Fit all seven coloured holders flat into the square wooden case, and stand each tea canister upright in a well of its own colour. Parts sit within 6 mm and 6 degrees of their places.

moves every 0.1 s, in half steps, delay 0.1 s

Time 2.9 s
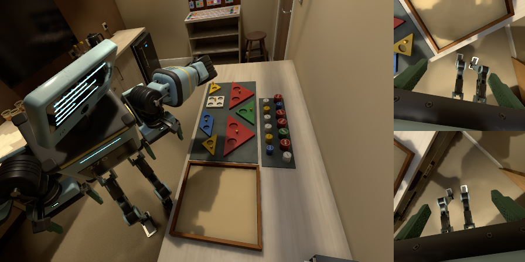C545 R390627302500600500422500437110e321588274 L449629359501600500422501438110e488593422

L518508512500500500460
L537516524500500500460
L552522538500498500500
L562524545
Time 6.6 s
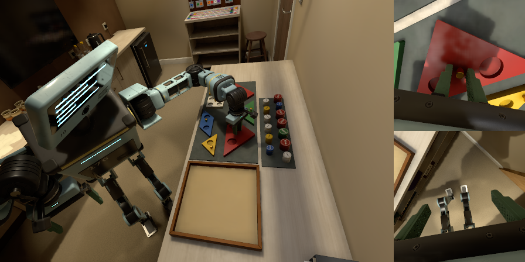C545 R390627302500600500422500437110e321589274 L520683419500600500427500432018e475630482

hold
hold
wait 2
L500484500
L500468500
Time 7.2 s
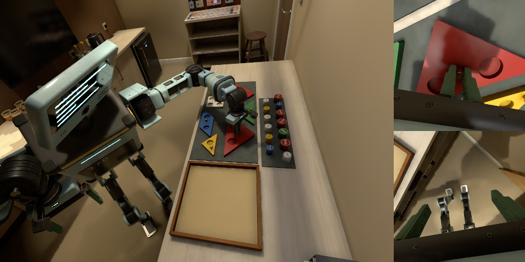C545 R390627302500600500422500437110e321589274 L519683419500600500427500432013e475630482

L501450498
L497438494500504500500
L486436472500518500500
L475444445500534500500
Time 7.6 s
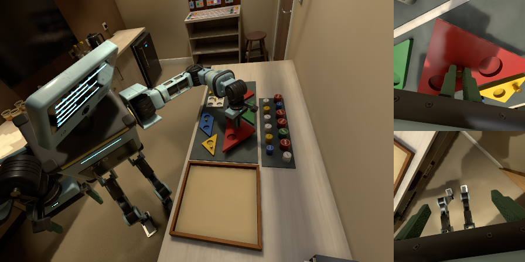C545 R390627302500600500422500437110e321589274 L519672418500600500425500434013e476629481

L466464425502550501500
L461484413500560500500e534480450
Re500496500 L459496407500564500500e534474446
L457498408500564500500e532474440
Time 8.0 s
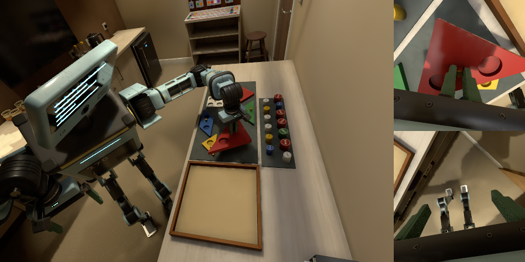C545 R390627302500600500422500437110e321589274 L511666400500600500405500469013e482626472

L458496409500566500500e531474435
L457498408500566500500
L458498409500564500500
L457500408500566500500
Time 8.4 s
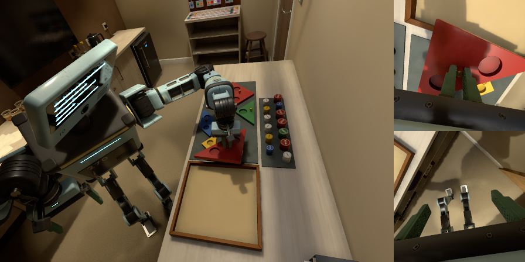C545 R390627302500600500422500437110e321588274 L502666380500600501402500518013e489620458

L460502410499566502500
L463506416499562502500
L471518436500552500500
L479530455498542499500e505502457
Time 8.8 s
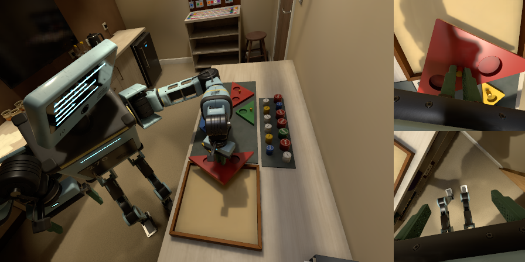C545 R390627302500600500422500437110e321588274 L494667362499600501422499562013e494617440

L490536476498524499500e503504479
L497534494e501506494
L499522502
hold
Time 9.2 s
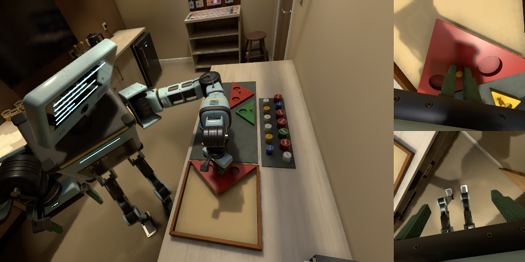C545 R390627302500600500422500437110e321588274 L492675357500600501432499573013e495618434

hold
hold
L497492496506498494500
L496486495510498490500
L495488497507500490500
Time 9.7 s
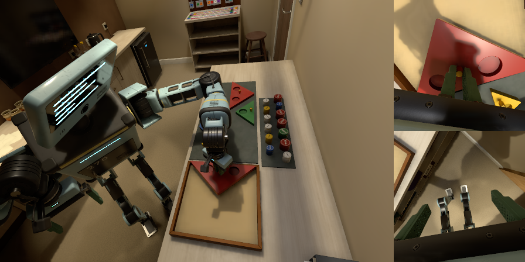C545 R390627302500600500422500437110e321588274 L491675357501600502431500573013e495618433

hold
hold
hold
hold
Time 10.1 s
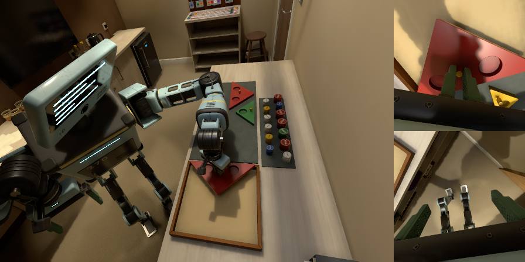C545 R390627302500600500422500437110e321588274 L491673357506600505431500573013e495617431

L500504500
L500508500
L500510500
L500508500
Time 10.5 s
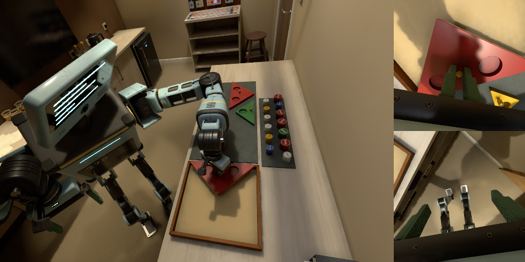C545 R390627302500600500422500437110e321588274 L491675357506600505431500573013e495617431

L500508500
L500510500
L500510500
L500510500
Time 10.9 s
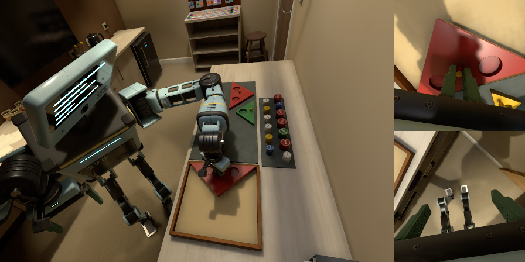C545 R390627302500600500422500437110e321588274 L491677357506600505431500573013e495618431

L500510500
L501510503
L500508504
L500508504
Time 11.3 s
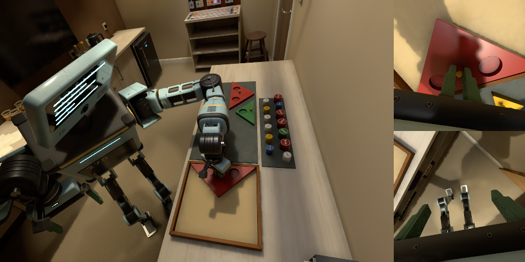C545 R390627302500600500422500437110e321588274 L491680357506600505431500573013e495619431

L501506503
L500504500
L500502500
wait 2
L500502500500500500514
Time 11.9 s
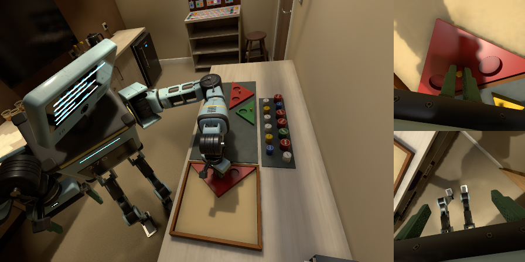C545 R390627302500600500422500437110e321588274 L491681357506600505431500573013e495620431

hold
hold
hold
hold
L500470500
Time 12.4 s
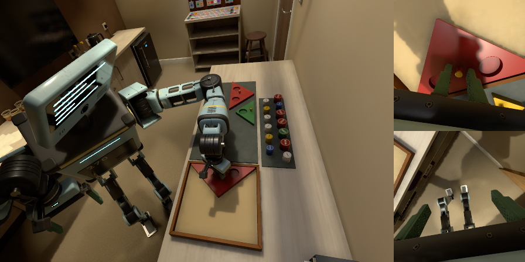C545 R390627302500600500422500437110e321588274 L491681357506600505431500573027e495620431

L502444505500498500509
L510442535500488500500
L521458571500474500500e492490566
L529478593500460500500e486498588
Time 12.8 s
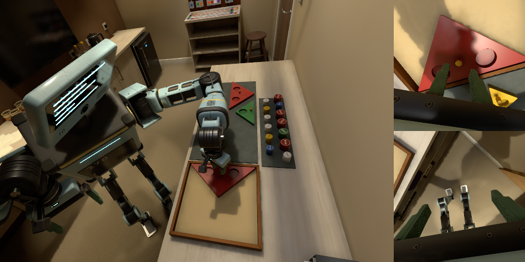C545 R390628302500600500422500437110e321588274 L492672360506600505429500570036e495618435

L532494604500452500500
L533500607500450500500
L534502605501450498500
L534502605501448498500
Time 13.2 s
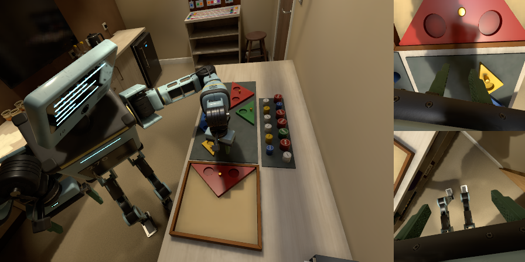C545 R390627302500600500422500437110e321589274 L499669382504600506409501542036e490620456

L533500607501448498500
L531500606501450498500
L532502604500450500500
L533502607500448500500
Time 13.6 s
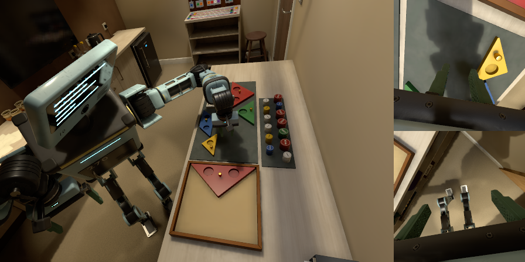C545 R390627302500600500422500437110e321589274 L506669406503600508400502504036e481626474

L534500605501450498500
L534500605501450498500e454526548
L534502605499448497500e453524545
L533502607499448497500e455506541
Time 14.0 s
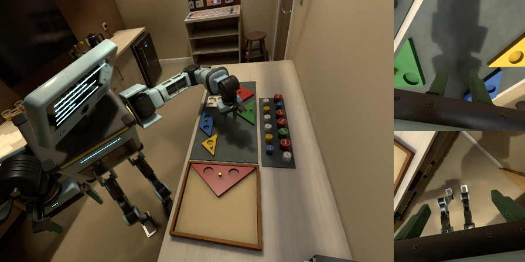C545 R390628302500600500422500437110e321589274 L513669429500600508406503466036e471631487

L533500607499450497500e458484539
Re500502500 L534500605499450497500e462472532
L534498605499450497500e469476524
L534500605499450497500
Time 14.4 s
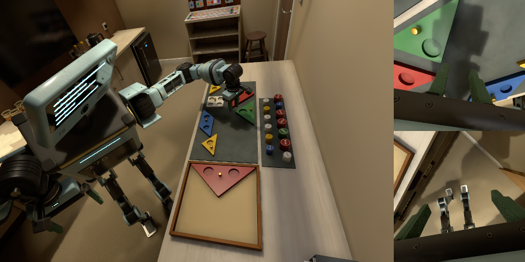C545 R390628302500600500422500437110e321588274 L521669452499600506427504432036e461630495

L532502604499448497500
L533502602499448497500
L533500602499450497500
L533500602499450497500
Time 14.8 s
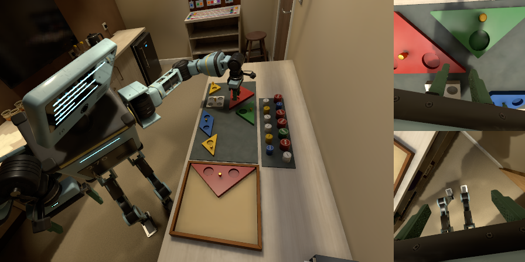C545 R390627302500600500422500437110e321588274 L528669476499600504459504409036e457628498

L532504600497450496500e511504492
L530512587497450496500
L525518571497452496500
L518528546499458497500
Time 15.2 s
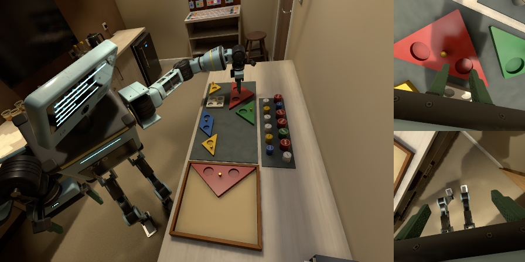C545 R390628302500600500422500437110e321589274 L535671497499600502497502400036e459628496

L511534526501468498500
L504522509500482500500
L502508501
hold
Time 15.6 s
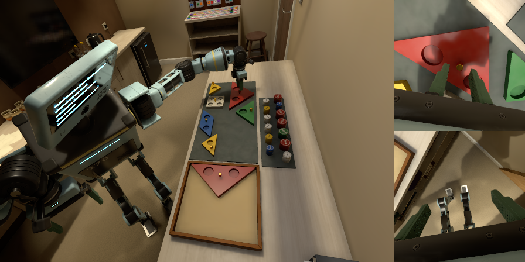C545 R390627302500600500422500437110e321589274 L537676505500600501521501402036e461628495

hold
L501512498
L501524498
L500526500
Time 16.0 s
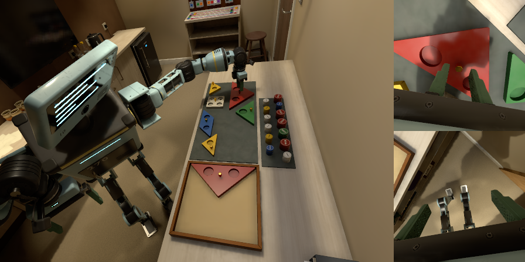C545 R390627302500600500422500437110e321589274 L537678504500600501521501402036e461628495

L500522500
L498516499
L500510500500500500464
L500506500
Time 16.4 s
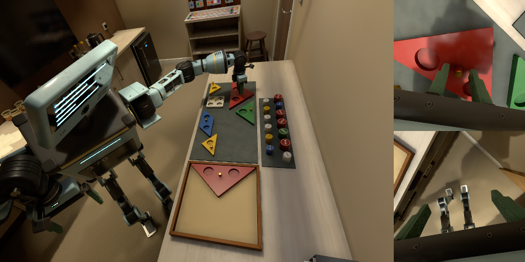C545 R390627302500600500422500437110e321589274 L537683504500600501521501402036e461629495

L500504500
hold
hold
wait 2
L500486500
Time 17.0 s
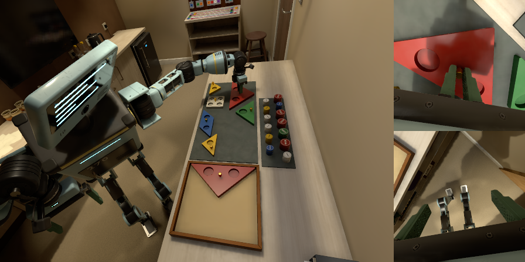C545 R390627302500600500422500437110e321589274 L537683504500600501521501402013e461629495

L500468500
L500450500
L499438493500502500500
L493438467500514500500e496496503
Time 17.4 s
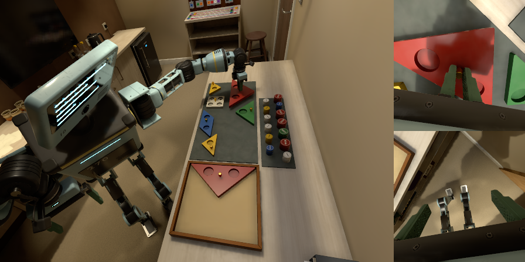C545 R390627302500600500422500437110e321589274 L537677504500600501521501402013e461628495

L490444435500528500500
L488466414500540500500
L484486400500550500500
L482496395498554499500
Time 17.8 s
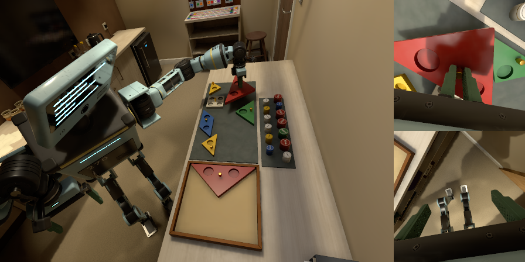C545 R390627302500600500422500437110e321588274 L536666492500600501502501400013e460627496

L482498395498554499500
L484500396499554502500
L483500393499554502500e522508485
L483498393500554500500
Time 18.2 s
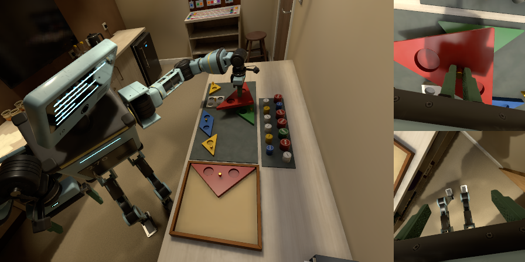C545 R390627302500600500422500437110e321588274 L532666469501600501462501408013e461627495

L484498396500554500500
L483500397500554500500
L484498396500552500500
L482496395500552500500
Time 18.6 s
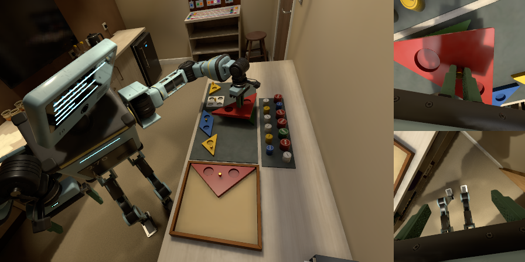C545 R390627302500600500422500437110e321588274 L528666446501600501427501431013e467627490

L481498396499554502500
L483498397500554500500
L484498396500552500500
L482498395500554500500
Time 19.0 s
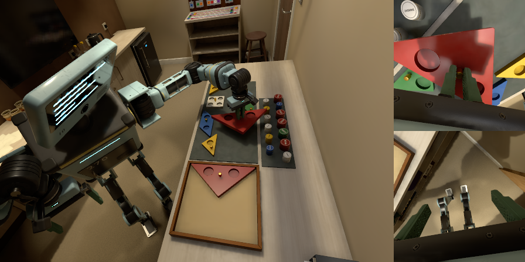C545 R390627302500600500422500437110e321588274 L524666423501600501406501466013e476626481

L482498395500554500500
L484498396500552500500
L483498397500552500500
L482498395500554500500
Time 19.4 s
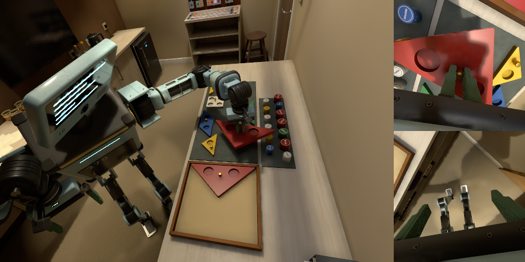C545 R390627302500600500422500437110e321588274 L521666400501600501400501506013e486625467

L483498397500552500500e531492421
L482498395500554500500e526488414
L484496396500552500500
L483498397500552500500
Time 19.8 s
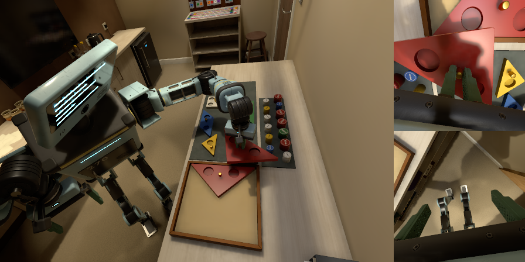C545 R390627302500600500422500437110e321588274 L517666376500600501411500547013e493624448

L481500396500554500500
L483498397500552500500
L483498397498552499500
L482500399498552499500e491488407
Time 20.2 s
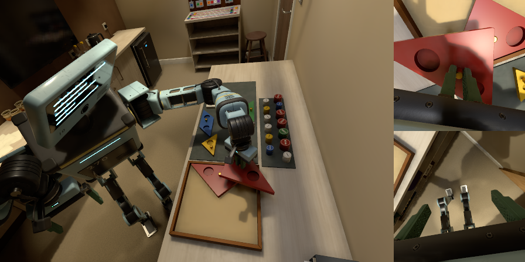C545 R390627302500600500422500437110e321588274 L513666353500600501437499578013e496624427

L484506405500552500500
L487518423500544500500
L492532448500534500500
L495538475498518499500
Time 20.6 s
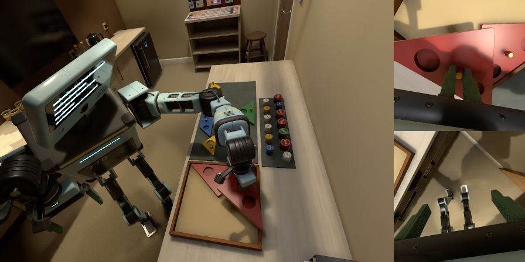C545 R390628302500600500422500437110e321588274 L509668333500600501471499596013e493623407

L499534493
L502520501500500500500
hold
hold
